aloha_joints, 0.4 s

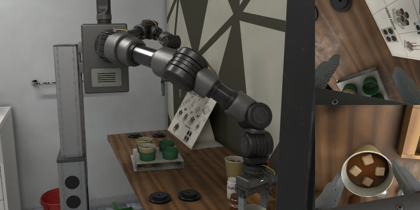R joints 78 63 -121 56 -51 17 -23, 441 -675 100, 0 0 -100, -91 -41 0, 79. L joints 109 50 -119 127 -72 1 39, 416 329 287, 0 0 -100, 81 -59 0, 93. Torso joints 888. Base. Camera 9 -1562 614, 17 97 -20, 99 -17 -1
[1.905, 0.874, -2.077, 2.225, -1.248, 0.026, 0.674, 0.85, 1.358, 1.091, -2.119, 0.979, -0.881, 0.295, -0.399, 0.72, 0.888, 0.000, 0.000, 0.000]

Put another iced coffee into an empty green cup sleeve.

[1.905, 0.874, -2.078, 2.222, -1.247, 0.026, 0.670, 0.85, 1.572, 1.206, -2.057, 1.308, -1.101, 0.120, -0.291, 0.64, 0.888, 0.000, 0.000, 0.000]
